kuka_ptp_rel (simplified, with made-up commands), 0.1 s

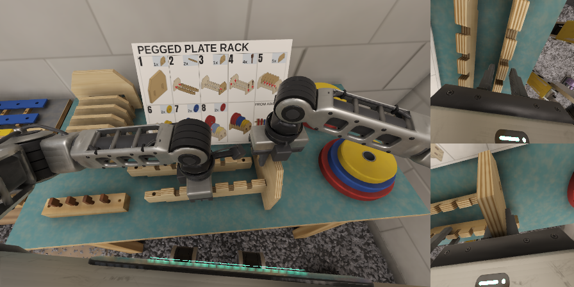R joints 57 37 -76 116 64 -95 66, 355 -112 94, 0 0 -100, 15 -99 0, 15. L joints 48 27 -80 122 52 -98 7, 281 46 65, 1 -4 -100, -99 -15 0, 32. Torso joints 403. Base. Head 4 56. Camera 111 5 524, 56 4 -83, 7 -100 0

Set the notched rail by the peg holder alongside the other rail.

R: GRIP(0.8)
L: PTP_REL {A1 1.22, A2 -0.09, A3 1.55, A4 1.09, A5 2.15, A6 -1.73, A7 0.52}
